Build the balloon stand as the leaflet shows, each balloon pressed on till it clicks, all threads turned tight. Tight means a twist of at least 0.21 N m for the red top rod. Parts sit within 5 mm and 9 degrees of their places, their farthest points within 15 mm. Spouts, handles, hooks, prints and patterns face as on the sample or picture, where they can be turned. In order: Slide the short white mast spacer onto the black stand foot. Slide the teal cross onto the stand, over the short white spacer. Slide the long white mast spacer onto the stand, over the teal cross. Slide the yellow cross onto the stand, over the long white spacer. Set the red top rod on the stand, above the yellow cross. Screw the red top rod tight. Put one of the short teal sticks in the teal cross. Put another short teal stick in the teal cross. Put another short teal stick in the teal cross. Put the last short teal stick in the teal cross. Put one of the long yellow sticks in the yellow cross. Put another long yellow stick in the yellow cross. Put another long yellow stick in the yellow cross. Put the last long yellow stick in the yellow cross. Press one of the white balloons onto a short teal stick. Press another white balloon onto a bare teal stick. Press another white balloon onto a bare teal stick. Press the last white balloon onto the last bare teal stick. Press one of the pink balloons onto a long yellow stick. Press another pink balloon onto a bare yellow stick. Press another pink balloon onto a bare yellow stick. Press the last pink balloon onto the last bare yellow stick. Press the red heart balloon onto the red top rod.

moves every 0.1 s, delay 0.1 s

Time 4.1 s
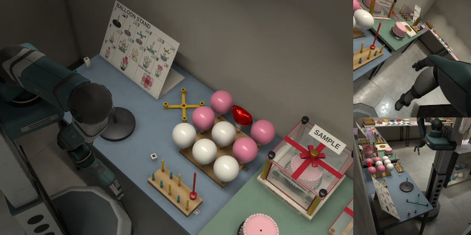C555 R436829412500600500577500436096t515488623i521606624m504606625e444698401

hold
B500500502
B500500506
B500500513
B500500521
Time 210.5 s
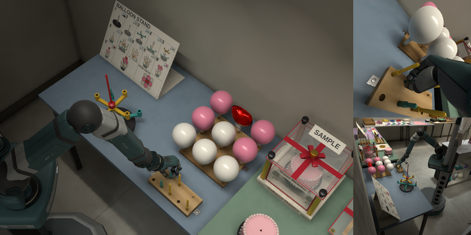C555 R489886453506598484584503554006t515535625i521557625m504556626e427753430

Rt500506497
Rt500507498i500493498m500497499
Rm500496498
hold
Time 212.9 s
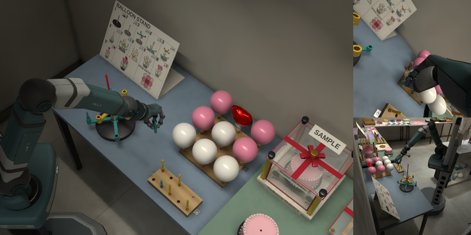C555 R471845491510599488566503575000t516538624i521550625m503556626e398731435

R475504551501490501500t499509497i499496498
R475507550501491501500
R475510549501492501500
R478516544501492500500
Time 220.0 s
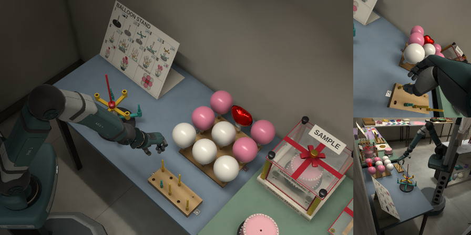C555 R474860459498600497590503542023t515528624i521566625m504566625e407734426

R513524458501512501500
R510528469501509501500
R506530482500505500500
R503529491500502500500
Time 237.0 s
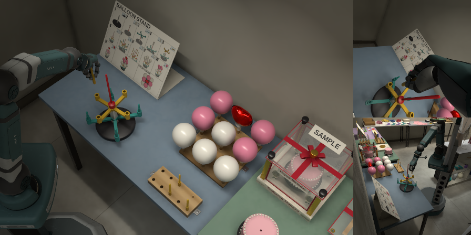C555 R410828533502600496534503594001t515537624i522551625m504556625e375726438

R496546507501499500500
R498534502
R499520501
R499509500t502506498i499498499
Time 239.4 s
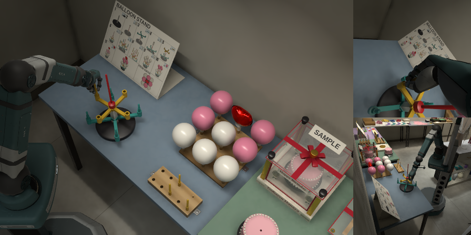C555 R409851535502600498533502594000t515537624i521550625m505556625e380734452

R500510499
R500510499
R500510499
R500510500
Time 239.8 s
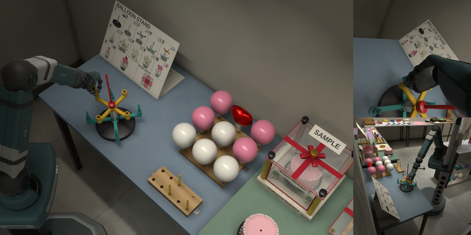C555 R409854535502600498533502594000t515537624i521550625m505556625e381735454

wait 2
R500504499t501512496i499495497m500494497
R500503499t500504499i500498499m500498499
R500502499t500499500i500501500m500501500
R500500499t500497500i500503500m500503500
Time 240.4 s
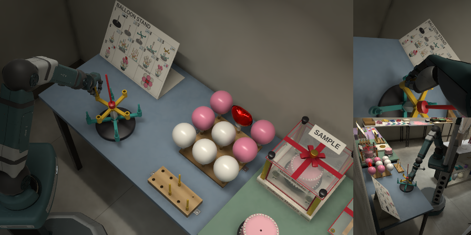C555 R408855535502600498533502594001t515537624i521551625m504556625e381735454

R500496500t500495500i500505500m500505500
R500490500t500489500i500516500m500510500
R500478500t500494500i500517500m500509500
R500469499i500510500m500504500
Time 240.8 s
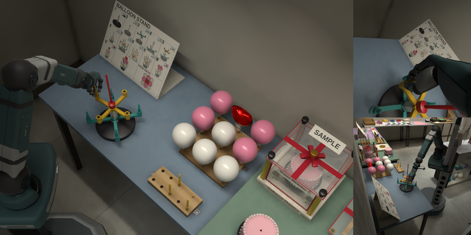C555 R408852535502600497533502594019t515529624i522561625m504564625e380733452

R500465500i500502500
R500467500i500498500
R500475500
R500484500
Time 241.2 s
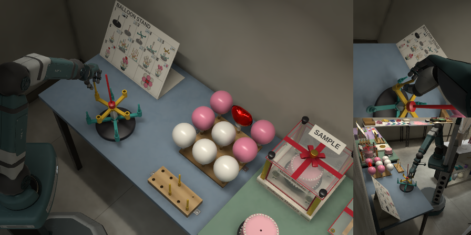C555 R408838535502600497533502594023t515528624i522566625m504566625e377728444

R500492500
hold
hold
hold
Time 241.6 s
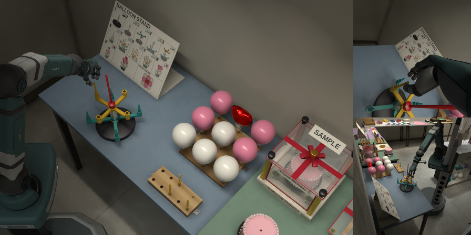C555 R408835535502600497533502594023t515528624i521566625m504566625e377728443

hold
R500494500
R500485499
R501472497500501500500
R502461494
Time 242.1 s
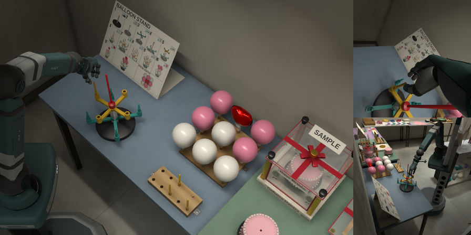C555 R409829535501600497533502594023t515528624i521566625m504566625e375726439

R504454489500502500500
R506455482500503500500
R509463474500504500500
R512472468500506500500
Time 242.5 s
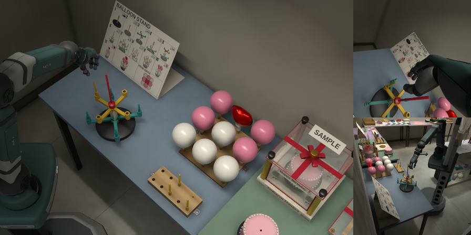C555 R411810528501600498537501593023t515528624i521566625m504566625e371722426

R515483460499507501500
R517493453499509501500
R519503449500510500500
R520509449500511500500
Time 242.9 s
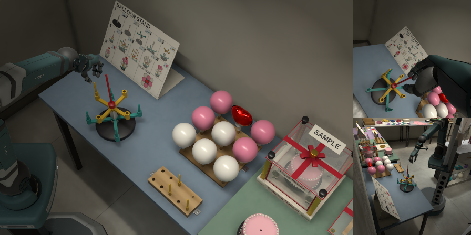C555 R418807506500600498550501586023t515528624i521566625m504566625e366719412

R520515449499511500500
R521520450499512500500
R522522451499513500500
R524523452499513500500
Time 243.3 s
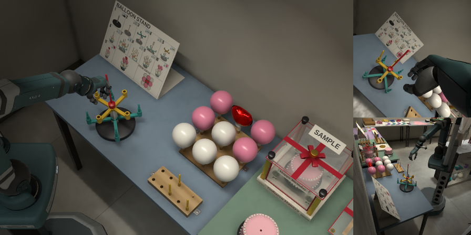C555 R425814488499600498563502577023t515528624i521566625m504566625e360719404

R529524455499514500500
R533525457499515500500
R536526459499515500500
R538525461500515500500
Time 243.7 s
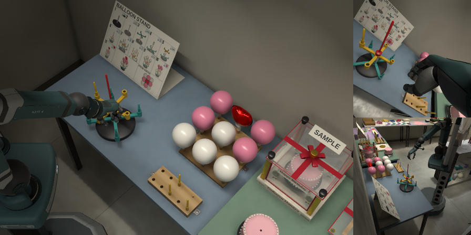C555 R439826469498600498580503560023t515528624i521566625m504566625e362719407

R540525463500515500500
R542525465499514500500
R544525466499513500500
R544525467500513499500
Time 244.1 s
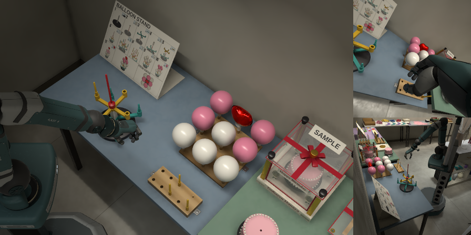C555 R454834457497600498589504545023t515528624i521566625m504566625e374720413

R545524469500512499500
R545525469500511499500
R545527470500510499500
R543529471500509500500
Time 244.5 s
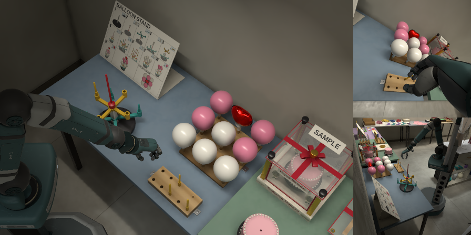C555 R472845446497600499596503529023t515528624i521566625m504566625e392725417

R539532473500508500500
R535536476500507499500
R526539482500505499500
R516539488
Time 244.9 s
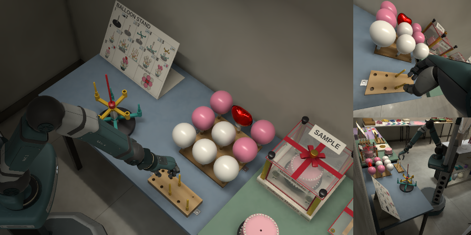C555 R486859437496600500598504519023t515528624i521566625m504566625e410734417

R508535494
R503530497
R501527499500500500500
R500527499
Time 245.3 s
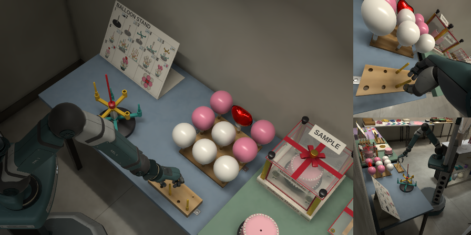C555 R488873435496600499598504518023t515528624i521566625m504566625e421742419

R500527500
R500526500
R500522500
R500517500
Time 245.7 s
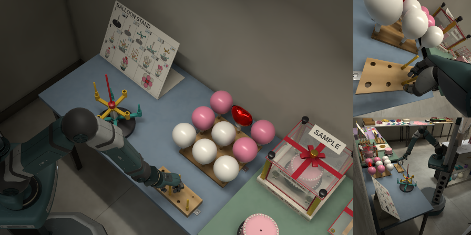C555 R488884435496600499598504518023t515528624i521566625m504566625e427750420

R500509500
hold
hold
R499500500t500503500i500497500m500496500
R498500500
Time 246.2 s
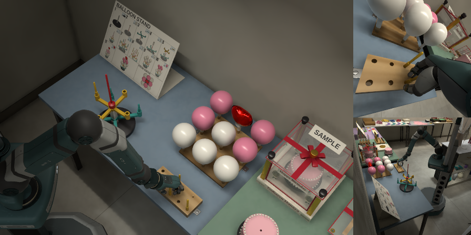C555 R488886435496600499598504518021t515529624i522565625m504565625e429751420

Rt500503500i500497500m500496500
Rt500503500i500497500m500496500
Ri500497500m500496500
Rt500503500i500497500m500495500
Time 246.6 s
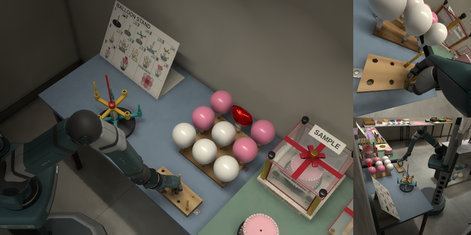C555 R488886435496600499598504518013t516533624i521561625m504560625e429751420

Rt500503500i500497500m500495500
Rt499503500i500497500m500495500
Rt499503500i500496500m500495500
Rt500498501m500501500
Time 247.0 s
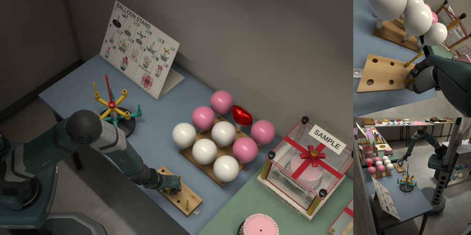C555 R488886435496600499598504518006t515535624i521557625m504555626e429751420

Rt500498500i500496500
Rt500501500i500499500m500499499
Rt500506498i499498499m500496499
Rt501510497i499496498m500495498
R500500500t500507498i499497499m500496499
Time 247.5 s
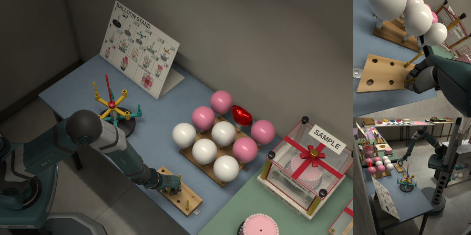C555 R488886435496600499598504518005t515535624i521556625m504555625e429751420

Ri500496499
hold
R500499500t500507498i500496498m500496498
R500494500
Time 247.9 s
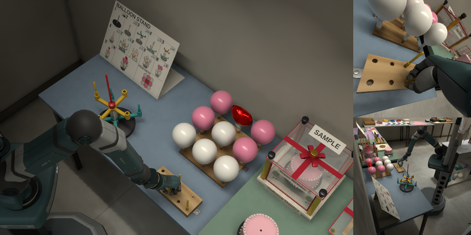C555 R488886435496600499598504518004t516536624i521555625m504554626e429751420

R499488500
R499482500
R499478501t500508498
R496472504500499500500
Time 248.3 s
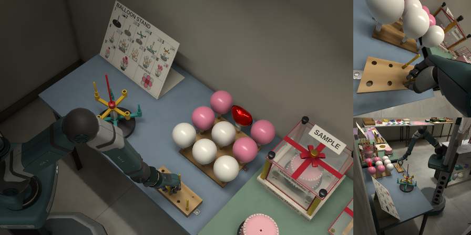C555 R488880435497600499598504518003t516536624i521555624m504554625e424746419

R491467509500497500500
R481465518500495500500i499496499m501496498
R473466526500493500500
R468471531500490500500t500508497i499495498
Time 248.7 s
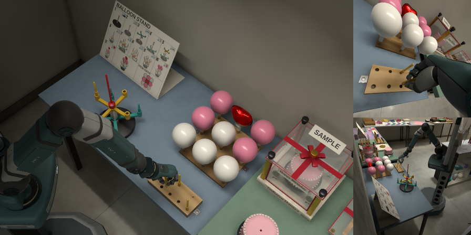C555 R482866441497600499597503524003t516537624i521556625m504554625e411735420

R464476534500489500500t500509497i500495498m500495498
R463479537500488500500
R462480538500487500500
R461481538500487501500
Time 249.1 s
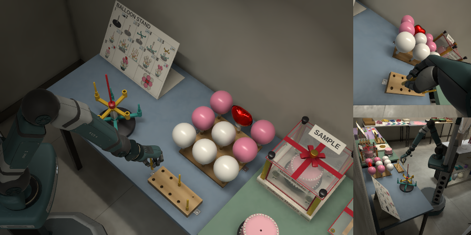C555 R467856455498600498592502540003t516537624i521555625m504554626e397728423

R461481539500487501500
R461481539500486500500
R460481539500486500500
R460481539500486500500
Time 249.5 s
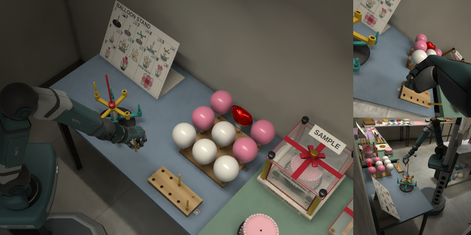C555 R451848470499600497582503557003t516537624i521555625m504554626e384723423

R460481540500485500500
R460481540500485500500
R459481540500485500500
R459483540501485500500
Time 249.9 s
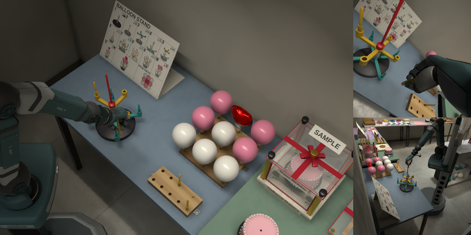C555 R435840485500600496568502574003t516537624i521555625m504554626e375721421

R459486540501486500500t499508497m501495497
R462493536500487501500
R467501531500489500500
R476511524501492500500
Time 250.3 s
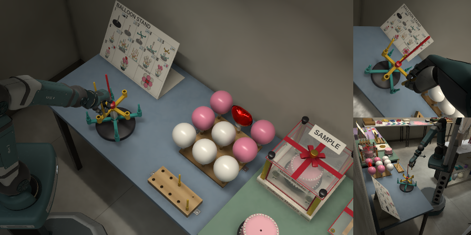C555 R419835500501600496552502586003t515536624i521555624m504554625e372721422

R484517516501495500500
R490519509500497500500
R495516504
R498509501
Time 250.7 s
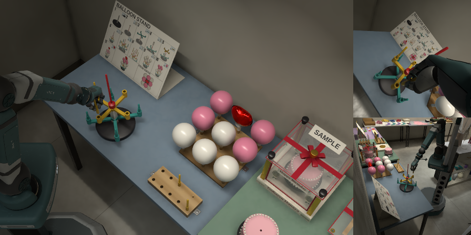C555 R414842505502600497545502589003t515536624i521555624m504554625e375723429

hold
hold
hold
R500504501499500501500
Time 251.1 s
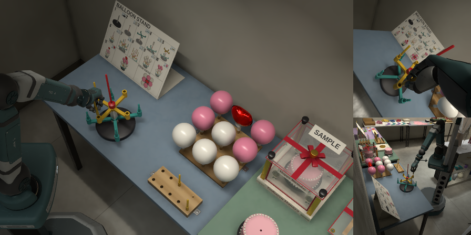C555 R414843506502600497545502589003t515536624i521555624m504554625e375723430

R501508502497501502500
R501509502
R501507501
R500506500
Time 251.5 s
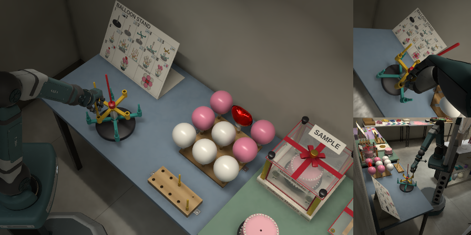C555 R414846506500600494546505589003t515536624i521555624m504554625e377724433

R500506500
R500506500500500500500
R500505499
hold
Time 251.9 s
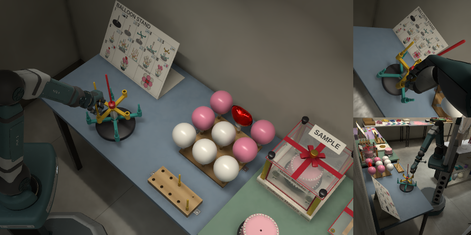C555 R414849506500600495546505589003t515536624i521555624m504554625e378725435

hold
Ri500497499m500494497
hold
R500501500t499511497i499496499
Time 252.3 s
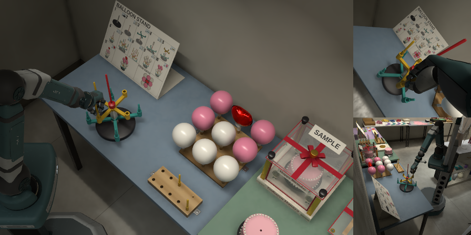C555 R414849506500600495546505589003t515536624i522555624m504554625e378725435

R500504500t500514496i499493498m501493497
R500506500t500515495i499493497m501492496
R500508500
R500509500
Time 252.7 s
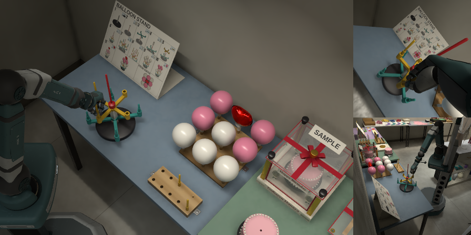C555 R414850506500600495546505589002t515537624i521554624m504554625e379725436

R499510500
R499510500
R500510500
R500510500
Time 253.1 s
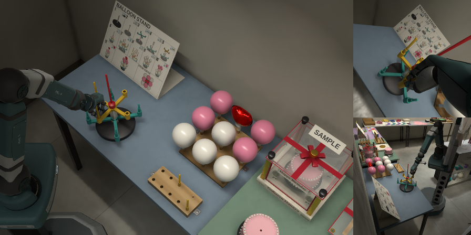C555 R414853506500600495546505589002t515537624i521554624m504554625e380727438

R499509500
R499509500
hold
hold
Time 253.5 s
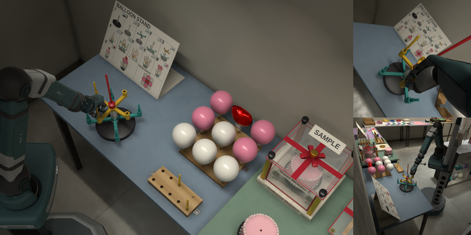C555 R414855506500600495546505589002t515536624i521554624m504553624e381727440

Rt500511496i500496498m500494497
R500503499t500504499i500499500m500498499
Rt500499500i500501500m500501500
R499501500t500497500i500503500m500504500
R499496500t500495500i500505500m500505500
R500489500t500492500i500510501m500512500
R500478499t500494500i500508501
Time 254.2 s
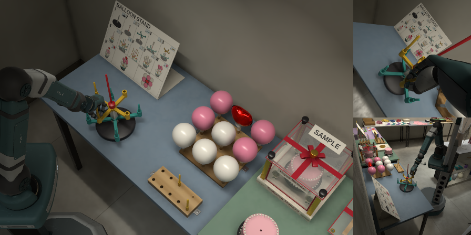C555 R414854506499600494546505589011t515532624i521558624m504558624e380727438

R500469500t500497500m500506501
R500465500m500501501
R500467500
R500475500
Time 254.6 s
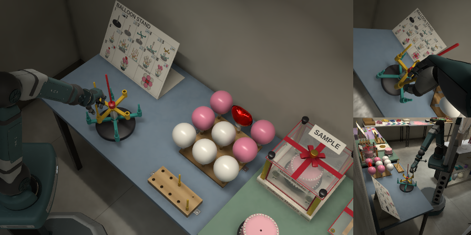C555 R414841506500600495546505589023t515528624i521565625m504566625e374722428

R500484500
R500492500
hold
hold
